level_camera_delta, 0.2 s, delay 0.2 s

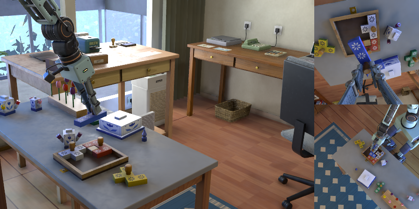R -195 421 1103, 26 92 29, -74 0 67, 19. Camera 602, 1 35 94, 100 -2 0

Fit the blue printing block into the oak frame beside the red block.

R550553450500526499481
